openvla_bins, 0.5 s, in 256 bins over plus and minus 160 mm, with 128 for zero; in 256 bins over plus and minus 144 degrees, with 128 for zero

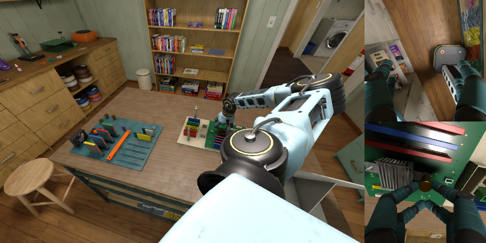R 234 30 814, 2 55 84, -100 -5 5, 19, tips 18 -17 131, 19 18 131, -19 6 127, -19 -6 127. L -409 470 133, 0 72 70, 58 -57 59, 112, tips 19 66 131, 19 -66 131, -19 -66 131, -19 66 131. Base. Head -55 44. Camera 661, 0 -72 -70

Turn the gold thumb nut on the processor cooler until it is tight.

129 128 128 128 132 132 72 128 114 131 128 144 132 128 142 132 128 113 132 128 128 128 128 128 128 255 128 128 128 128 128 128 128 128 128 128 128 128 128 128 128 128 128
